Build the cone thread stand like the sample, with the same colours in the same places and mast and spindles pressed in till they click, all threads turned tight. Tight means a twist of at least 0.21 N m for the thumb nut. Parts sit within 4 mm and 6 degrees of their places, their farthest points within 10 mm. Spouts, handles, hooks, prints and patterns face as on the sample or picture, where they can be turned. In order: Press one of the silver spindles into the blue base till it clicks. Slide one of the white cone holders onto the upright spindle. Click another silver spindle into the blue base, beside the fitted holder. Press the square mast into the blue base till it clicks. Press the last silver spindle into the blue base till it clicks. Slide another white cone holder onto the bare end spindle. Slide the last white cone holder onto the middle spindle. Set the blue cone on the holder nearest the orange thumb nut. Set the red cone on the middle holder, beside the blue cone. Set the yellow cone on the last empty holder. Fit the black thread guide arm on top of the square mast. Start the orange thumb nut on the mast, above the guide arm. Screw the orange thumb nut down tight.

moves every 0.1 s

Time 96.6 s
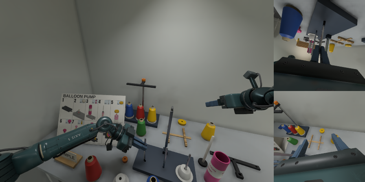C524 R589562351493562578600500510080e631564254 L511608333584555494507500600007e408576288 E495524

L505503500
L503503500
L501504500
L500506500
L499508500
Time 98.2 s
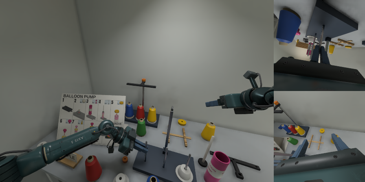C524 R589562351493562578600500510080e631564255 L512613334584554494507500600007e410578288 E495524

L501516500
L501517501
L501519501
hold
L501519501
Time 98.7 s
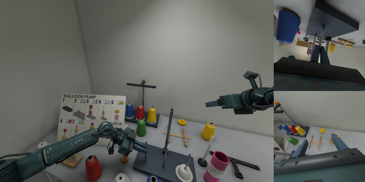C524 R589562352493561579600500510080e631564255 L512613334586551494507499600007e410580287 E495524

hold
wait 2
L501515501
L501512501
L501506501
L501501501
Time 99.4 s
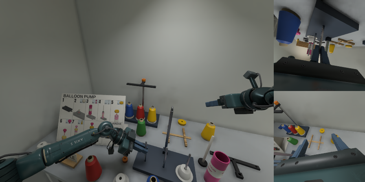C524 R589562351493562578600500510080e631564254 L512613333585552494507500600007e410580286 E495524

L501498501
L501497501
L501496501
hold
hold
L501498501
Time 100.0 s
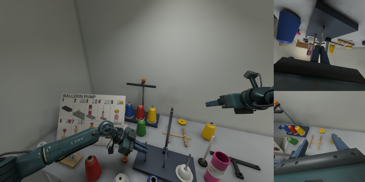C524 R589562351493562578600500510080e631564254 L512613333584554494507500600007e409578287 E495524

L501499501500500500525
hold
L501500501
hold
hold
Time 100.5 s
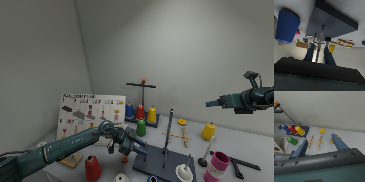C524 R589562351493562578600500510080e631564254 L512613333584554494507500600032e410578287 E495524

hold
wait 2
L497499500
L494496500
L488492501
L481488502500500501534
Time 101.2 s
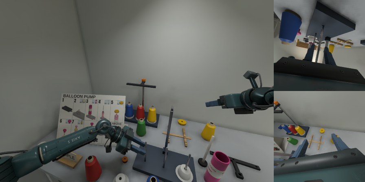C524 R589562351493562578600500510080e631564254 L508611334584554494507500600032e408578286 E495524

L472486503502501502500
L465485504504503504500
L457488507508506508500
L452491509511508511500
L448495510513510513500
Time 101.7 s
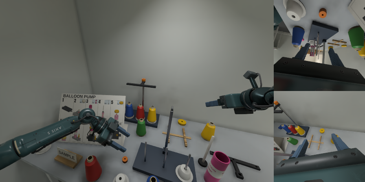C524 R589562351493562578600500510080e631564254 L486604337575566495517488598066e397569283 E495524

L446497510515511515500
L443498510516511517500
L442499508516511517500
L442499507516511517500
L444500506516511516500
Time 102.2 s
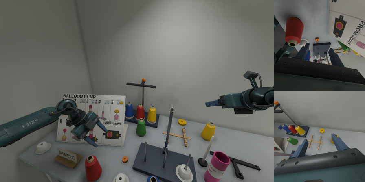C524 R589562351493562578600500510080e631564254 L455603341551586505543469585066e387560277 E495524

L444501505516511516500
L445502504515510516500
L444502502515510516500
L444503501515510516500
L443504501515510517500
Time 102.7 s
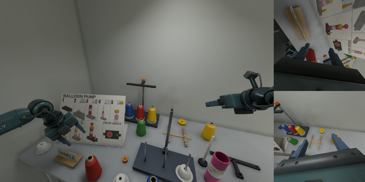C524 R589562351493562578600500510080e631564254 L424605342526594524569465564066e377555264 E495524

L442505501516510517500
L443506500516510517500
L444508499516510517500
L446510499515510517500
L447511499515509517500
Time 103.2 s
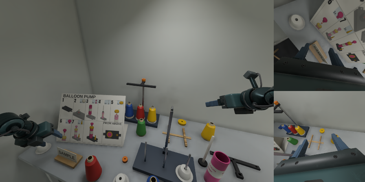C524 R589562351492562578600500510080e631564254 L393609342502588548589476540066e369553246 E495524

L449514499515509517500
L451516499515509517500
L454516500514509516500
L461515501512508514500
L473512501508505510500
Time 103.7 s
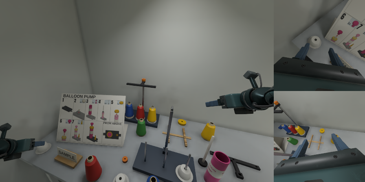C524 R589562351493562578600500510080e631564254 L370616341489573567597495522066e367552234 E495524

L486507501505502506500
L494503501
hold
L499501500500500500500
hold
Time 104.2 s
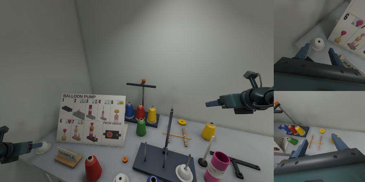C524 R589562351493562578600500510080e631564254 L366618342486569571598500519066e367553233 E495524

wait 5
L501500501
hold
hold
hold
L499502503
L498506507
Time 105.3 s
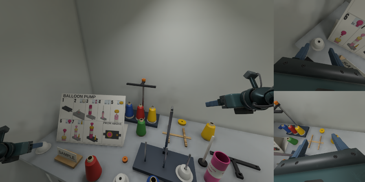C524 R589562351493562578600500510080e631564254 L366618342486569571598500520066e367553234 E495524

L498512513
L496516517500501501500e504507520
L496517520
L496516519
L497516516
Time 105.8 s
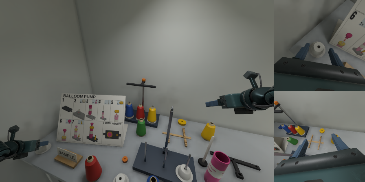C524 R589562351493562578600500510080e631564254 L364627351487569571598500519066e369558244 E495524

L497512513
L498508508
L499504504
L499502502
hold
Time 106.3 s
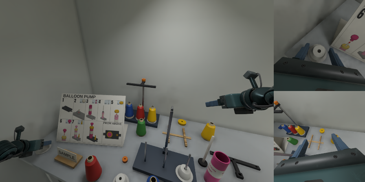C524 R589562351493562578600500510080e631564254 L363631355487569571598500519066e371561248 E495524

L500500500
L500499500500500500460
L500499500500500500460
L500500500500500500460
L500500500500500500460
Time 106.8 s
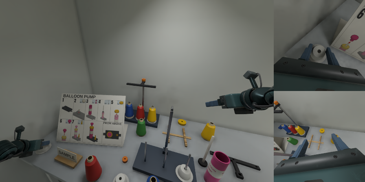C524 R589562351493562578600500510080e631564254 L364631355487569571598500519045e371561248 E495524

L500500500500500500490
L500500500500500500490
L500500500500500500490
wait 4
L500497500
L500492500
L502483499
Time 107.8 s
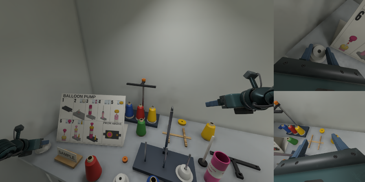C524 R589562351493562578600500510080e631564254 L364629355487569571598500519044e371560248 E495524

L505476499
L512472497499502502500
L521471495499504503500
L532470493499506503500
L542471491498508503500
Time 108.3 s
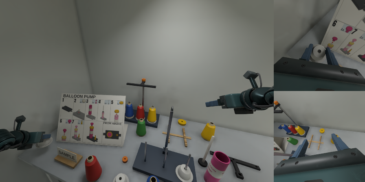C524 R589562351493562578600500510080e631564254 L375613353489570570599504512044e369555243 E495524

L546474491497509503500
L548477491497510503500
L549479491497511503500e500493504
L550481490497512503500
L552482490497512502500
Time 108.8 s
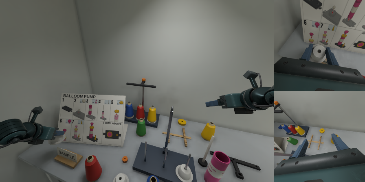C524 R589562351493562578600500510080e631564254 L402601348498573568599510491044e368552244 E495524

L554484490496512502500
L555486490496513501500
L555488491496514500500
L555490490496515500500e509497524
L557491489496516500500
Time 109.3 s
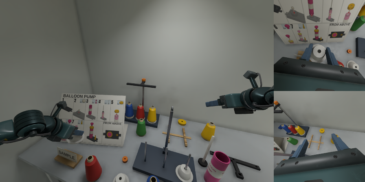C524 R589562351493562578600500509080e631564254 L432594343514578561593510465044e372551254 E495524

L555493489496516499500
L554494489496516497500
L554495488497516497500
L554496487498517496500e515500524
L557496486499519495500e516500524
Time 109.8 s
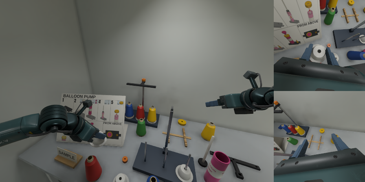C524 R589562351493562578600500509080e631564254 L462591337536580549578503438044e379552268 E495524

L557495485500520495500
L556494484502520494500
L554493484503519493500
L548494484503518493500
L541494487504515494500
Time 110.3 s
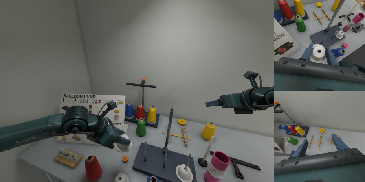C524 R589562351493562578600500509080e631564254 L491588328559573535552499414044e389555280 E495524

L528495491503510496500
L516496494502506498500e506499506
L507498497501503499500e501498502
Le499499500
hold
L500500501500500500500
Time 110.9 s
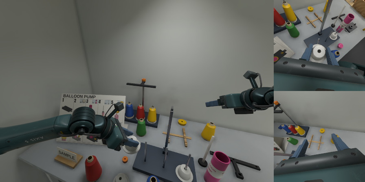C524 R589562351493562578600500510080e631564254 L498586326564570532545500410044e392555283 E495524

hold
hold
hold
L505500502
L511499505
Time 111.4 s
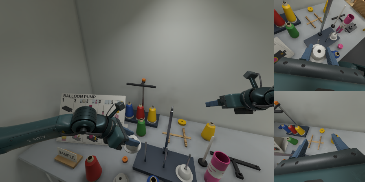C524 R589562351493562578600500510080e631564254 L499586327564570532544500410044e393555284 E495524

L519499511500500499500
L525499515
L527500515
L525501513501500499500
L516505509
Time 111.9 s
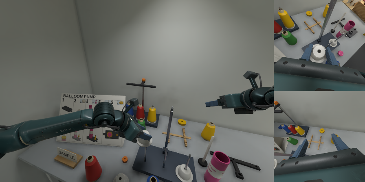C524 R589562351493562578600500509080e631564254 L512587334565569532544500410044e404557292 E495524

L508508505
L503511502
L501511500
L500509500
L500506500
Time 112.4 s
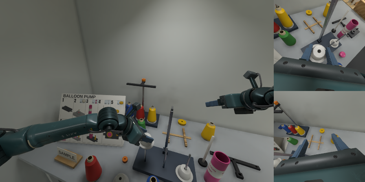C524 R589562351493562578600500510080e631564254 L513592335565568532544500410044e407560292 E495524

hold
hold
hold
L500506500
L500513500
L499523500e501509498
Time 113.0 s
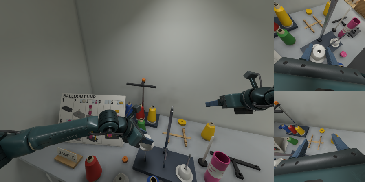C524 R589562351493562578600500510080e631564254 L513595335565568532544500410044e407562292 E495524

L499532500e499513496
L500538501e501518495
L500540501e503520495
L500538501
L500534501
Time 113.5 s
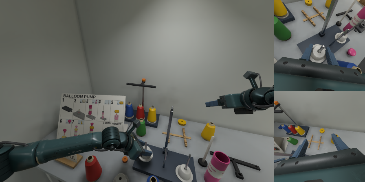C524 R589562351493562578600500510080e631564254 L513615335565569532544500410044e408571290 E495524

L499526501
L499518501
L500511501
L500506501500500500500
L500503501
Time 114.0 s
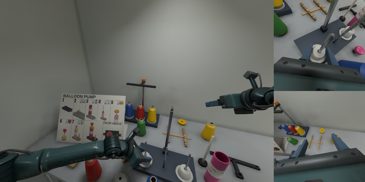C524 R589562351493562578600500510080e631564254 L513624335565569532544499410044e409575288 E495524

hold
hold
hold
L500500501501500500516
hold
hold
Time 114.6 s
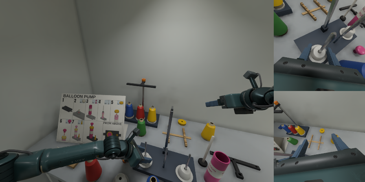C524 R589562351493562578600500510080e631564254 L513624335565568532544500410055e409576288 E495524

hold
hold
L500499499
hold
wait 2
L498498499
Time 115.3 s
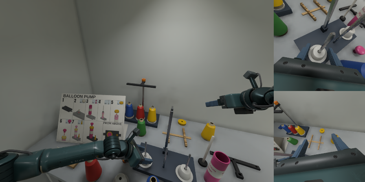C524 R589562351493562578600500510080e631564254 L513624335565568532544500410060e409576288 E495524

L496496498
L491490496
L485486493
L478482489
L473482485499500501506
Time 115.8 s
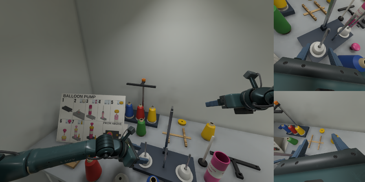C524 R589562351493562578600500510080e631564254 L506618332565568533544500410060e401572285 E495524

L468486480e470484483
L464492475498500503500
L461497471497500505500
L459502468496500508500
L461505470495501510500
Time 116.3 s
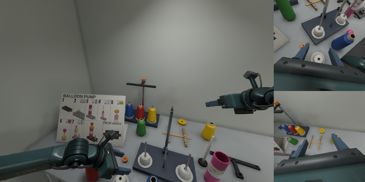C524 R589562351492562578600500510080e631564254 L486614318560574530545500411066e385565272 E495524

L466505474495501511500
L476504482496500509500
L486503489497500506500
L494502495
L498501499499501501500
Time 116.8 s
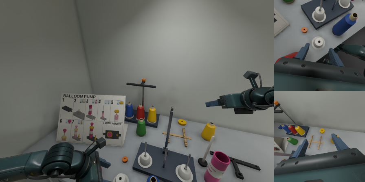C524 R589562351493562578600500510080e631564254 L475616309550583525544500410066e379561266 E495524

hold
hold
hold
L502503501
L505508502e506501507
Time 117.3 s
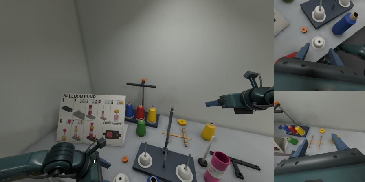C524 R589562351493562578600500510080e631564254 L476617309549584524543500410066e380561266 E495524

L509514504
L512519507
L514522507
L513522506500499501500
L511519505
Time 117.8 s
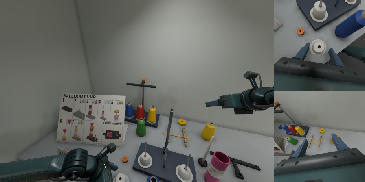C524 R589562351493562578600500510080e631564254 L482627312549584524544500410066e386567272 E495524

L509515505500500500500
L506511503
L503506502
L501502501
hold
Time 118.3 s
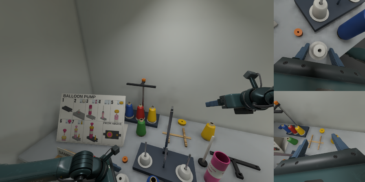C524 R589562351493562578600500510080e631564254 L485631314549584524544500410066e389570275 E495524

L500500500500500500460
L500500500500500500460
L500500500500500500460
L500500500500500500460
L500500500500500500490
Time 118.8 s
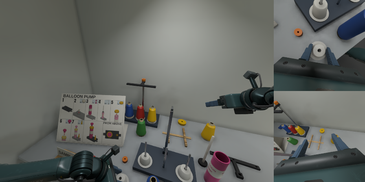C524 R589562351493562578600500510080e631564254 L484632314549584524544500410045e389570275 E495524

L500500500500500500490
L500500500500500500490
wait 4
L500496500
L500491500
L501484500501500500500
L503478501502499500500
L510471503505497500500e503491508
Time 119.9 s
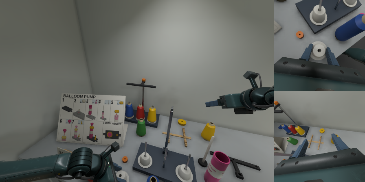C524 R589562351493562578600500510080e631564254 L485625314549584525544501410045e388568275 E495524

L517465505509495499500e509493512
L526462507513493499500e517498518
L531461508514491499500
L533461506511490499500
L534462504506491498500
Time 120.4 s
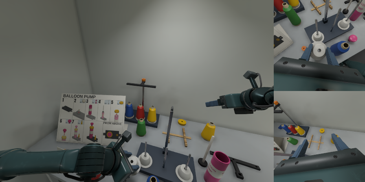C524 R589562351493562578600500509080e631564254 L499605317544575548557518420045e399566286 E495524

L535464502499492499500
L536467500492493500500
L535473499488495500500
L530480499487497499500
L521486499489498499500e524489509
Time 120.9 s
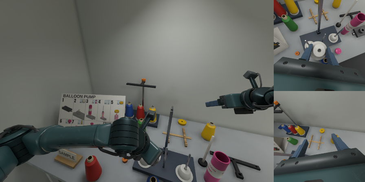C524 R589562351493562578600500509080e631564254 L517588318541581542566506425045e422560299 E495524

L513492499493499499500e514491505
L507496500e507497502
L502499500499500500500e503499501
hold
hold
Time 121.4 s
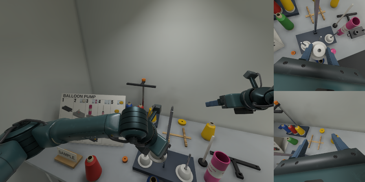C524 R589562351493562578600500510080e631564254 L521586317541584536567500425045e426558300 E495524

hold
L504500503
L508501507
L516501514499500500500
L521501518
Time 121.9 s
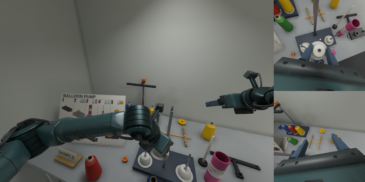C524 R589562351493562578600500509080e631564254 L525586321541584536566500425045e429557301 E495524

L523502518
L520504516
L513506511500500500500
L506509506
L502511502
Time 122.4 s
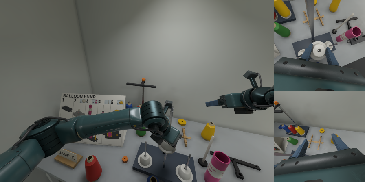C524 R589562351493562578600500509080e631564254 L533589328540585535566499425045e438558302 E495524

L500511500
L500509499
L500506500
hold
hold
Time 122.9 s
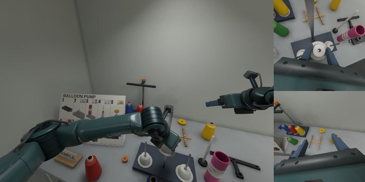C524 R589562351493562578600500510080e631564254 L533593328540584535566499425045e438560302 E495524

hold
L500505500
L500513500
L499524500
L499532500
L500538500
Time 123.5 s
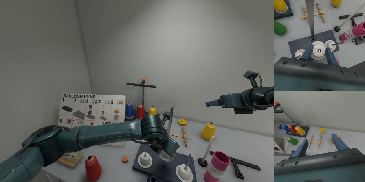C524 R589562351493562578600500510080e631564254 L533601328540584535566499425045e437565300 E495524

L500540500
L500538499
L500534499
L500525500
L500518500
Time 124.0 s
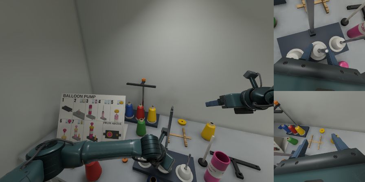C524 R589562351493562578600500510080e631564254 L533622327540585535567500425045e437575297 E495524

L500510500
L500506499
hold
L500501500
hold
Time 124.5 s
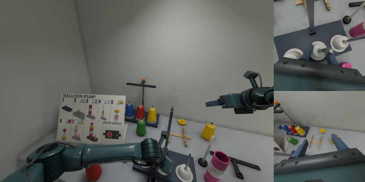C524 R589562351493562578600500510080e631564254 L533625327540585535567500425045e437576296 E495524

hold
L500500500500500500515
hold
hold
hold
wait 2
